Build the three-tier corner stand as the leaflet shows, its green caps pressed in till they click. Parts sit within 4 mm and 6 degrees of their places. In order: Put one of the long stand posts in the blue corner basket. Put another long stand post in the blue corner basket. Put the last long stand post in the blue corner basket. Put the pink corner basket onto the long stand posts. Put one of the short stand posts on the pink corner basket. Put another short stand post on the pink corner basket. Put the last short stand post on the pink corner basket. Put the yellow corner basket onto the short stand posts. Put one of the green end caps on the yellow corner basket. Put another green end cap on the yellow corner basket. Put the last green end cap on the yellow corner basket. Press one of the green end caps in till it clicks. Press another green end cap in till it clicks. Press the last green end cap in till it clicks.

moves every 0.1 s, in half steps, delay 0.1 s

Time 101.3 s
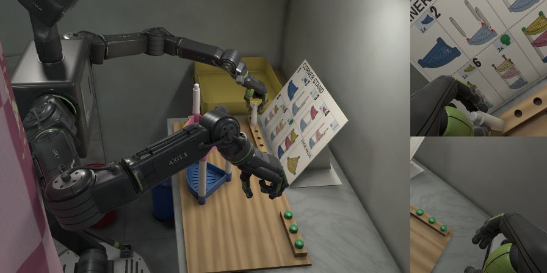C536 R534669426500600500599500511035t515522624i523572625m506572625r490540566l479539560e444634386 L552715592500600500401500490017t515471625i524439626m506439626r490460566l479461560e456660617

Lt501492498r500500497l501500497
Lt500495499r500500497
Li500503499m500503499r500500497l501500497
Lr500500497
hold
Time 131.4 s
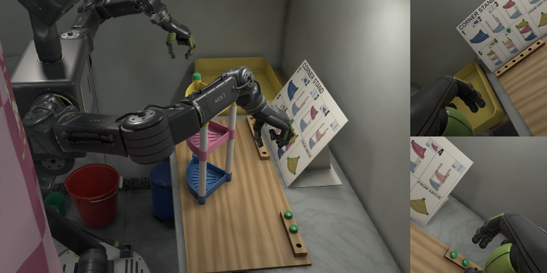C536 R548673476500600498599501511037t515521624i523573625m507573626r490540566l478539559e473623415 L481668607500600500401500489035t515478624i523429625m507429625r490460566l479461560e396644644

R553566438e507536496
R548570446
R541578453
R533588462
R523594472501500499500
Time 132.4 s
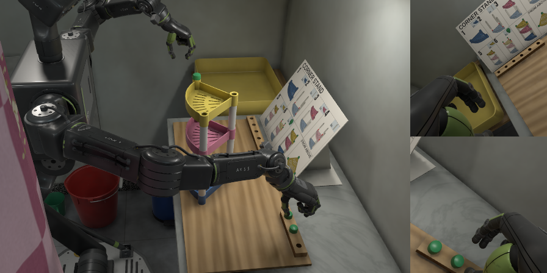C536 R567717456499600500599501511037t515521624i523573625m507573626r490540566l478539559e478646417 L481668607500600500401500489035t515478624i523429625m507429625r490460566l479461560e396644644

hold
hold
hold
R497522500t501503500i500498500m500498500
R497548500t501508499i500496499m500496499r500501498l501500499
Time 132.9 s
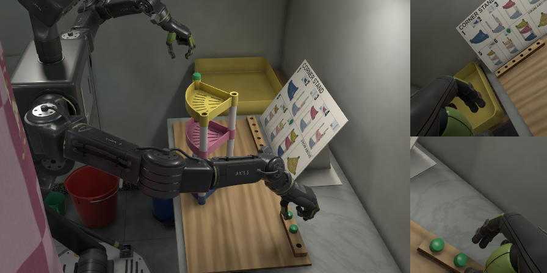C536 R567719456500600500599500511037t515521624i523573625m507573626r490540566l478539559e479647417 L481668607500600500401500489035t515478624i523429625m507429625r490460566l479461560e396644644

R497558500t500503500i500498500m500498500r500501500l501500500
R500548500t500499500
R499526499l500500501
R497506497
R496498499
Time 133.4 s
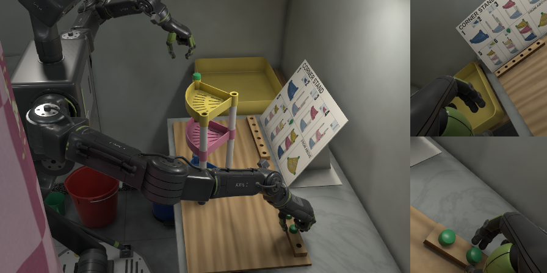C536 R567731457500600500599500511032t515523624i524571625m507571625r490541566l479539560e480654420 L481668607500600500401500489035t515478624i523429625m507429625r490460566l479461560e396644644

Rt500504500i500495500m500495500
hold
Rt500504500i500495500m500494500
R499498499t500503500i500495500m500494500
Rt500503501i500495500m500499500
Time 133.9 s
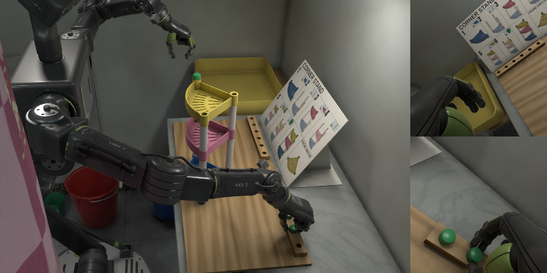C536 R567731457500600500599500511023t515527624i524565626m507565626r490541566l479539560e479654420 L481668607500600500401500489035t515478624i523429625m507429625r490460566l479461560e396644644

Rt500503500i500497500
Rt499500500m500497499
Rt500505498i499496498m500494498r500500499l500500499
Rt501510497i499493498m499492497r500500497l500500497
Rt502514496i499492498m499491497l501500497
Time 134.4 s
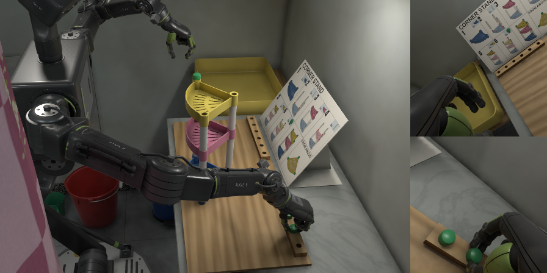C536 R567731457500600500599500511019t515529624i524563625m507564626r490541565l479539559e480654420 L481668607500600500401500489035t515478624i523429625m507429625r490460566l479461560e396644644

Rr500500497
Rr499500497l501501497
hold
Rr500500497l500500498
Rr500501497l500500498
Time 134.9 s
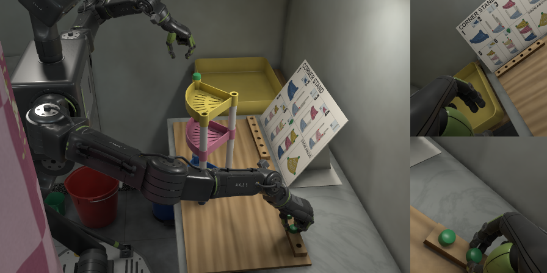C536 R567731457500600500599500511018t515530624i524562626m506563626r490541561l479540555e480654420 L481668607500600500401500489035t515478624i523429625m507429625r490460566l479461560e396644644

R496496499
R496484499r500501497l500501498
R496470499e498480496
R493450502e497466492
R486432506t501513496i499492497r499501499l500501499
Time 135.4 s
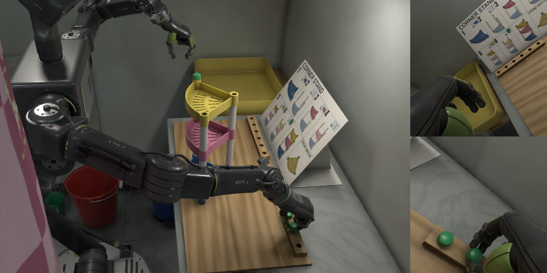C536 R566727457500600499599500511017t516530624i524562626m506563626r490542557l479541552e479652419 L481668607500600500401500489035t515478624i523429625m507429625r490460566l479461560e396644644

R471418514
R457406523
R447406527
R443408531
R439412533e480452481
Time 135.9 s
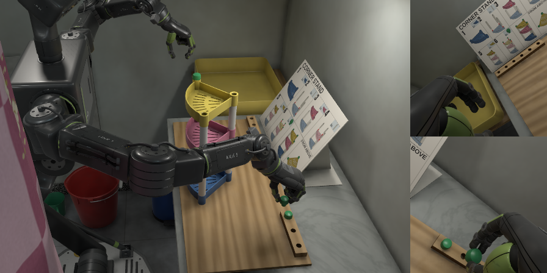C536 R557704462501600499599499511017t515529624i524561625m506562625r489542556l478541551e475640412 L481668607500600500401500489035t515478624i523429625m507429625r490460566l479461560e396644644

R437414532e478454482
R436414533e480458486
R436414533e483460492
R436412536e484458496
R436412536e484458499
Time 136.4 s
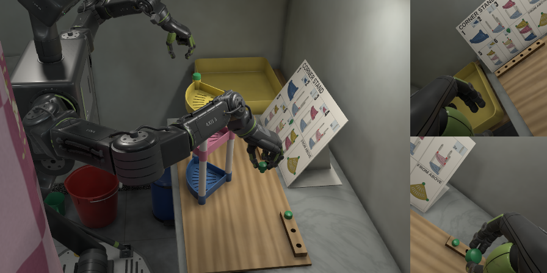C536 R540681471501600499599499511017t515529624i524561625m506562625r489542556l478541551e469628407 L481668607500600500401500489035t515478624i523429625m507429625r490460566l479461560e396644644

R436412533e486458503
R436414533e487458507
R435414535501500501500e486452512
R432416535
R426420535
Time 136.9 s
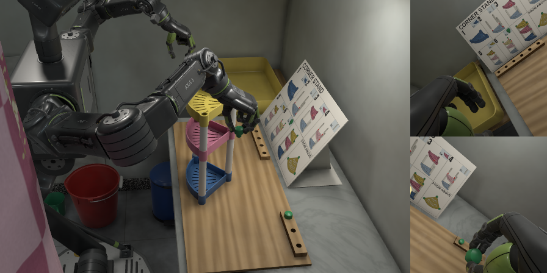C536 R523658480501600500599499511017t515529624i524561625m506562625r489542556l478541551e465616408 L481668607500600500401500489035t515478624i523429625m507429625r490460566l479461560e396644644

R426430532
R426446529
R429466523
R449490513
R473508505
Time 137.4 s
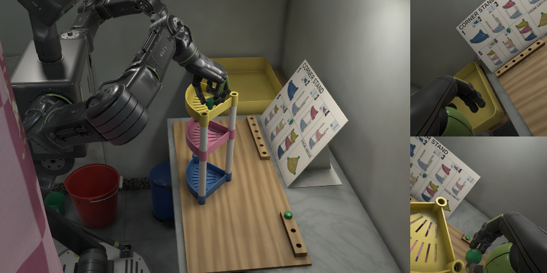C536 R504644488501600500599499511017t515529624i524561625m506562625r489542556l478541551e461606411 L481668607500600500401500489035t515478624i523429625m507429625r490460566l479461560e396644644

R490510502
hold
hold
R497498497
hold
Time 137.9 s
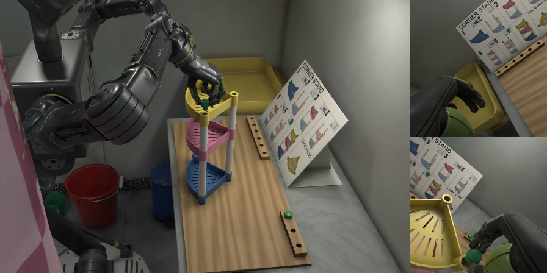C536 R502646489500600500599500511017t515529624i524561625m506562625r489542556l478541551e461606411 L481668607500600500401500489035t515478624i523429625m507429625r490460566l479461560e396644644

hold
R498498496
hold
hold
hold
R498504496497500503500
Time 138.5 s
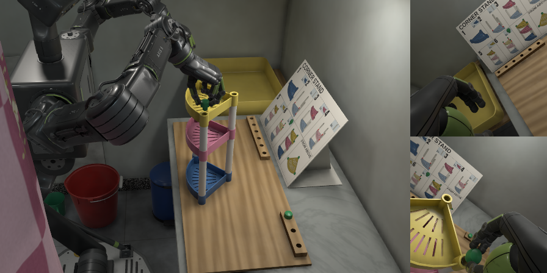C536 R502646489500600500599500511017t515529624i524561625m506562625r489542556l478541551e461606411 L481668607500600500401500489035t515478624i523429625m507429625r490460566l479461560e396644644

R497510494496500507500
R498514496497500506500e502498504
R498514496
R497520497
R497524497500500500500
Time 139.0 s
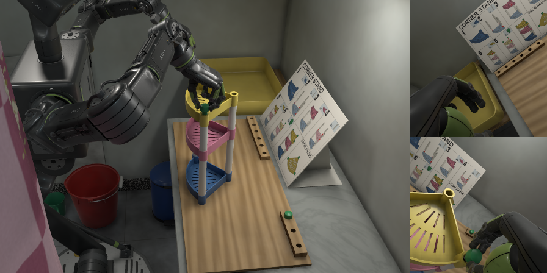C536 R502649488497600498599504511017t515529624i524561625m506562625r489542556l478541551e461606411 L481668607500600500401500489035t515478624i523429625m507429625r490460566l479461560e396644644

R497516497
R497506497t500514496i498493498m500494498
hold
hold
Rt500507498i499496499m500497499
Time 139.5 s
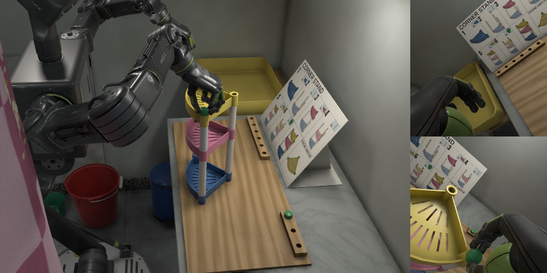C536 R502652488497600498599503511017t515529624i524561625m506562626r489542556l478541551e462608411 L481668607500600500401500489035t515478624i523429625m507429625r490460566l479461560e396644644

Rt501500500i501500500m500499500
Rt500498500i501502500m500502500
Rt500496500i500504500m500504500
Rt500494500i500508500m500508500r500499502l500499501
Rt500496500r501497503l501497503
Rt500499500i500504500r500499506l501498505
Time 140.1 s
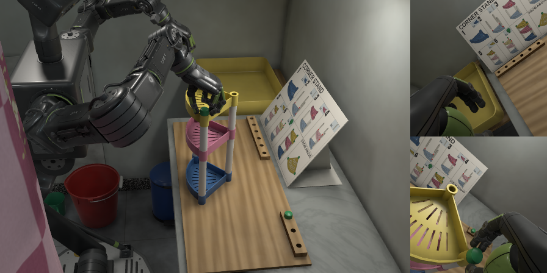C536 R502652488497600498599504511027t515525624i524566625m506567626r490542557l478541551e462608411 L481668607500600500401500489035t515478624i523429625m507429625r490460566l479461560e396644644

Rm500500499r500499504
R497484497t500498500i499503500m500502499r500500503l500500503
R499458499m500502500r500500502
R503446494i500502500r500500502l500500502
R512448487r500500502
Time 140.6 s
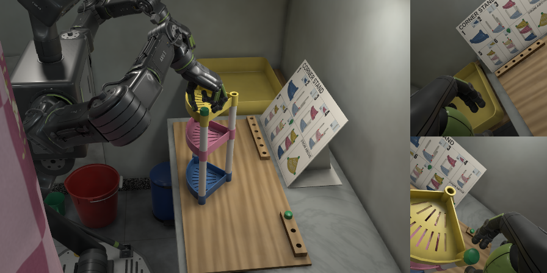C536 R502649488497600498599504511035t515522624i523572625m506572625r490540563l478539557e461607411 L481668607500600500401500489035t515478624i523429625m507429625r490460566l479461560e396644644

R529470475r500500502l501500502
R546502463r500500502
R558532456e501528479
R566550453501500499500e502534477
R568562454
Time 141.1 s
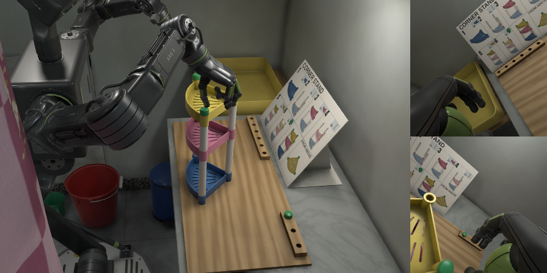C536 R512645482496600498599504511036t515521624i524573625m506573625r490540566l479539559e461609409 L481668607500600500401500489035t515478624i523429625m507429625r490460566l479461560e396644644

R569566458500500497500
R573568467
R574566474501500496500
R576566481e526528513
R576566486
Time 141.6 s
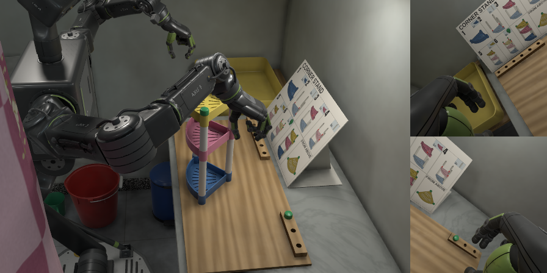C536 R532663472497600498599503511036t515521624i524573625m506573625r490540566l479539559e465620406 L481668607500600500401500489035t515478624i523429625m507429625r490460566l479461560e396644644

R576566492
R576568495
R574572498503500497500
R566580499
R554584498e529542533
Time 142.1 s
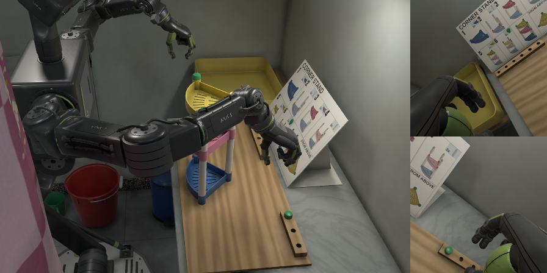C536 R553683470498600499599502511036t515521624i524573625m506573625r490540566l479539559e474629414 L481668607500600500401500489035t515478624i523429625m507429625r490460566l479461560e396644644

R545590499501500496500e526540533
R533594500
R521598501
R511584500
R504568498
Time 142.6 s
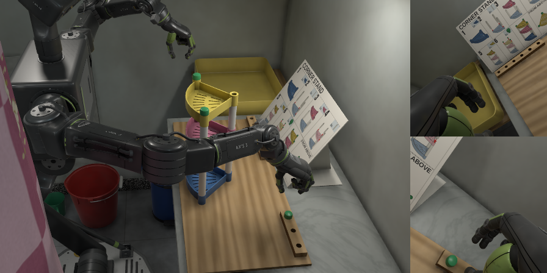C536 R564708470499600499599501511036t515521624i524573625m506573625r490540566l479539559e480642421 L481668607500600500401500489035t515478624i523429625m507429625r490460566l479461560e396644644

R500544500
R497518500
hold
hold
R500522500t500502500i500499500m500499500
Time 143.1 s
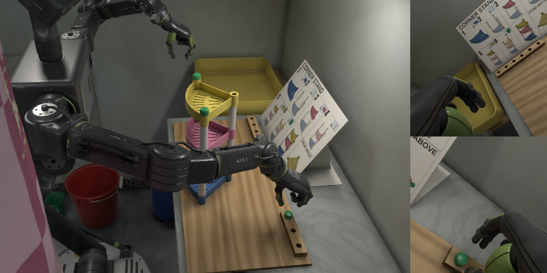C536 R565719470500600500599500511036t515521624i524573625m506573625r490540566l479539559e481648423 L481668607500600500401500489035t515478624i523429625m507429625r490460566l479461560e396644644

R500546500t501507499i499497499m500496499r500500499l500500499e505518515
R500556500t500502500i500499500m500498500r500501500l500501500
R501546499t500506499i500497500m500497499r500500499l500500499
R496528499t500498501i500500501m500501501r500500501l500500501
Rt500497501m500501500
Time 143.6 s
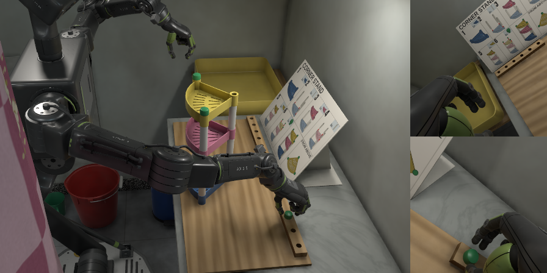C536 R565730470499600500599501511030t515526624i524571625m506570625r490541565l479539559e482653426 L481668607500600500401500489035t515478624i523429625m507429625r490460566l479461560e395643644

R497498497i500501500
Rt500504500i500494500m500495500
Rm500495500
Rt500505500i500494500m500495500
Rt500504500i500494500m500495500
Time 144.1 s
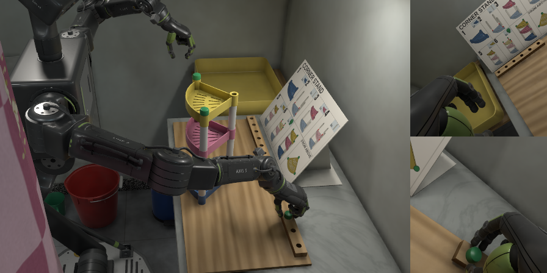C536 R565731470500600500599500511025t515527624i524566626m506567625r490540566l478539560e482653426 L481668607500600500401500489035t515478624i523429625m507429625r490460566l479461560e395643644

Rt500504500i500494500m500495500
Rt500501500i500498499m500499500
Rt500506498i499496498m500498498r500500499l500500499
Rt501511497i499494498m500496498r500500497l501500497
Rt501515496i499492498m500494498
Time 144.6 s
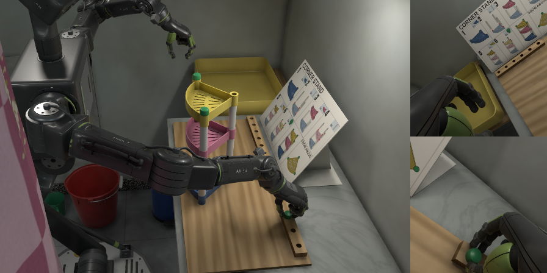C536 R565731470500600500599500511019t515529625i524563626m506564625r490540566l478539560e482653426 L481668607500600500401500489035t515478624i523429625m507429625r490460566l479461560e395643644

Rt501513496m500494498r500500497l501501497
Rt501514496i498491497m500493497r500500497l501500497
Rr500500497l500500498
Rt502513496r500500497l500500498
R499494499r500500497l500500498
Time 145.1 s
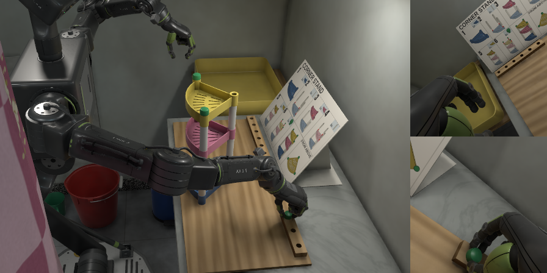C536 R565731470500600500599500511017t515530624i524562626m506563625r490540561l479539555e482653426 L481668607500600500401500489035t515478624i523429625m507429625r490460566l479461560e395643644

R499484499
R499470499t502514496i499492498r500501498l500501498
R496452499
R494436500
R492418506r499501499l500501499
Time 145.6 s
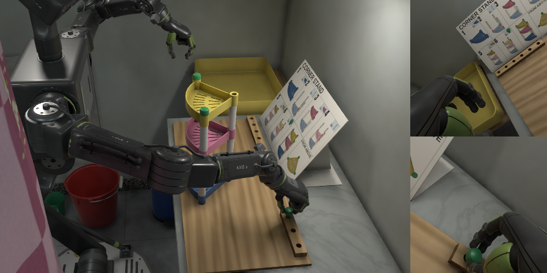C536 R565727470500600500599500511017t515530624i524562626m506563625r490541558l479540552e482650425 L481668607500600500401500489035t515478624i523429625m507429625r490460566l479461560e395643644

R486402512e494444489
R478398518
R472398523r500501499
R467398529
R461406535
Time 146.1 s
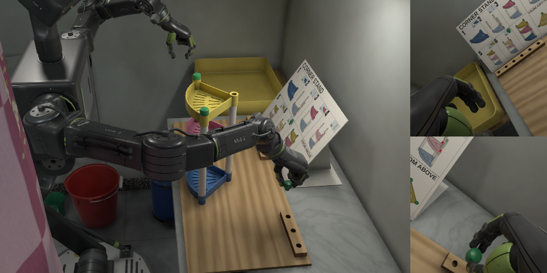C536 R561700474500600500599500511017t515530624i524562626m506563625r490542556l478541551e480637421 L481668607500600500401500489035t515478624i523429625m507429625r490460566l479461560e396644644

R456412541e492448506
R453414547
R451414550
R449416548
R448418550
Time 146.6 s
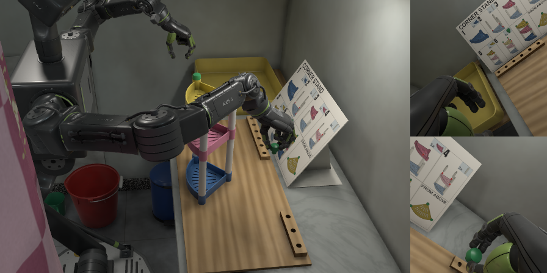C536 R550676486500600500599500511017t515530624i524562626m506563625r490542556l478541551e477624422 L481668607500600500401500489035t515478624i523429625m507429625r490460566l479461560e396644644

R448422550
R445424555e494452533
R445428558e493450537
R444434563
R443440564
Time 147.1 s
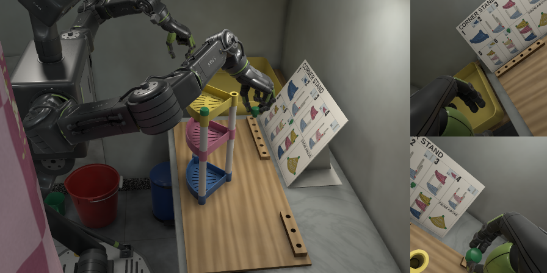C536 R536655501500600499599500511017t515530624i524562626m506563625r490542556l478541551e475612429 L481668607500600500401500489035t515478624i523429625m507429625r490460566l479461560e396644644

R448450558
R456464547
R471486531
R485504513
R492506503
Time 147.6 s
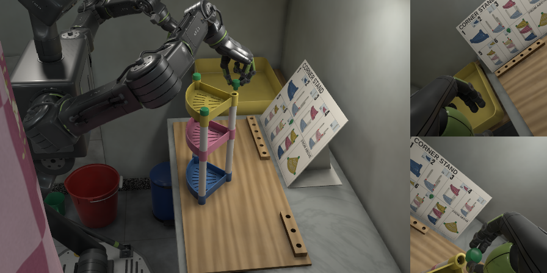C536 R524644515500600499599500511017t515530624i524562626m506563625r490542556l478541551e475604439 L481668607500600500401500489035t515478624i523429625m507429625r490460566l479461560e396644644

hold
hold
R499498499
hold
hold
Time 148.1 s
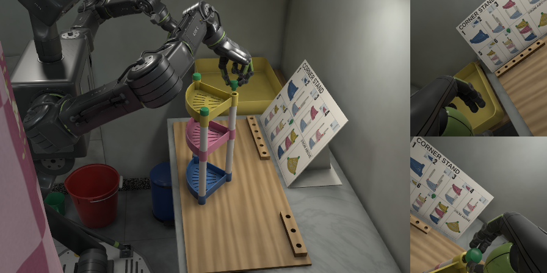C536 R523646516500600499599500511017t515530624i524562626m506563625r490542556l478541551e475605439 L481668607500600500401500489035t515478624i523429625m507429625r490460566l479461560e396644644

Rt503514496m499494498r500501500
hold
R500498497
hold
hold
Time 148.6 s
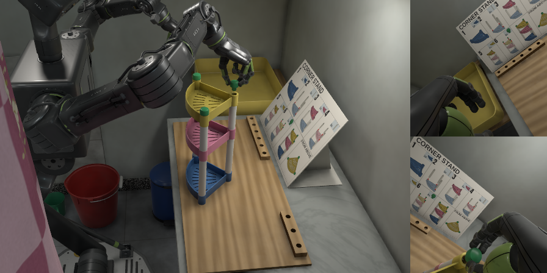C536 R523646516500600499599500511017t516530624i524562626m506563625r490543556l478541551e475605440 L481668607500600500401500489035t515478624i523429625m507429625r490460566l479461560e396644644

hold
R498506493504500498500
R498512490
R500514492504500498500e500504492
R498514496e500502497
R497518497e503506500
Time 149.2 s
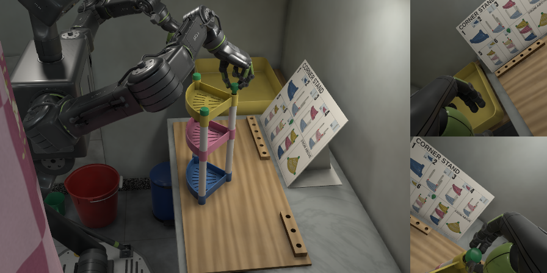C536 R523648515501600502599499511017t516530624i524562626m506563625r490543556l478541551e475606437 L481668607500600500401500489035t515478624i523429625m507429625r490460566l479461560e396644644

R497522497e506508500
R499516499
hold
hold
R498502496
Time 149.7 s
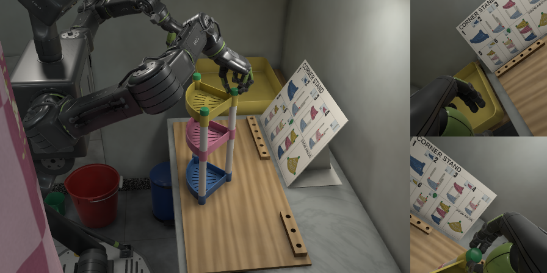C536 R523652516501600502599499511017t516530624i524562626m506563625r490543556l478541551e476607437 L481668607500600500401500489035t515478624i523429625m507429625r490460566l479461560e396644644

Rt501511497i499493498m500496499
Rt500504499i500498499m500499499
Rt500499500i500501500m500501500
Rt500497500i500503500m500503500
Rt500495500i500505500m500505500
Rt500493500i500508499m500507500r500498503l500500503
R497498497t499496500i499506499m500504500r500499503l500499503
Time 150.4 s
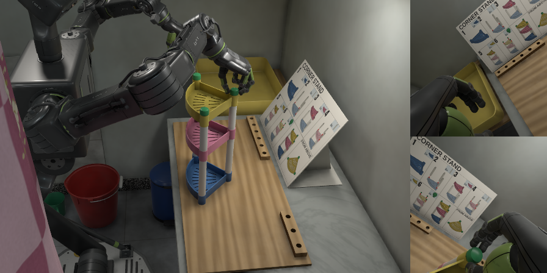C536 R523652515501600502599499511024t516527624i524566626m506566625r490543556l478541551e476607437 L481668607500600500401500489035t515478624i523429625m507429625r490460566l479461560e396644644

Rt499499500i499502500r500498506l501498506
R497494497m501500500r500500504
R497474497r500500504l500500503
R497456497r500500502l500500502
R490452488r500500502
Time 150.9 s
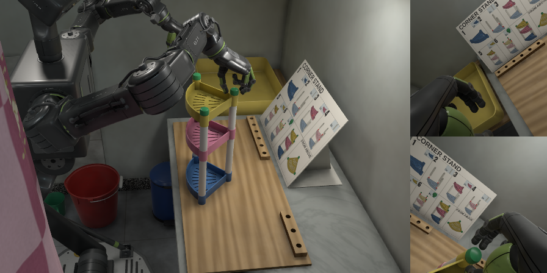C536 R523651515501600502599499511032t515523624i523570625m506570625r490541563l479539558e475606437 L481668607500600500401500489035t515478624i523429625m507429625r490460566l479461560e396644644

R479460475t500504500i500495500m500496500r500499502l501499502
R468478459r500499502
R457494446499500501500t500504500i500495500m500496500
R454500443t500504500i500495500m500496500e473496447
R453500442t500504500i500495500m500496500
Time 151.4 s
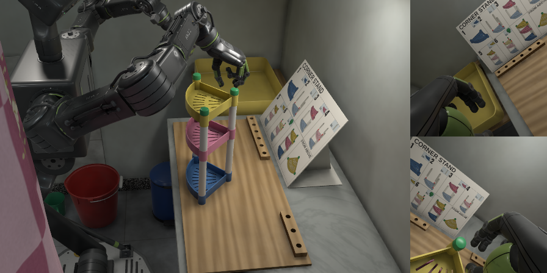C536 R517643508501600502599499511024t515527624i523565625m507566625r490540566l479539560e471604429 L481668607500600500401500489035t515478624i523429625m507429625r490460566l479461560e396644644

R453500442499500501500t500504500i500495500m500496500
R454500443t500504500i500494500m500496500
R456500445497500500500t500504500i500494500m500496500
R459504447t500504500i500494499m500496500
R469512463499500501500t500504500i500494499m500496500
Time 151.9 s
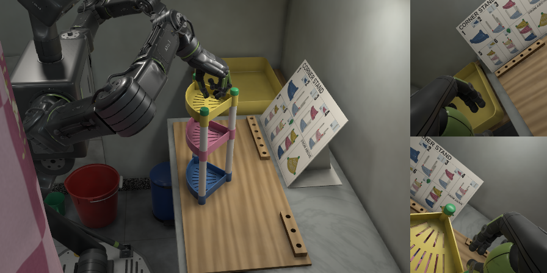C536 R505643492501600501599499511010t515533624i524557626m507560625r490540566l479539560e463605414 L481668607500600500401500489035t515478624i523429625m507429625r490460566l479461560e396644644

R482520481t500504500i500495500m500496500
R494522492t500504500m500496500
R497518497t500504500m500495500
R499518499t499504500m500496500
R497522497t500501500m499500500
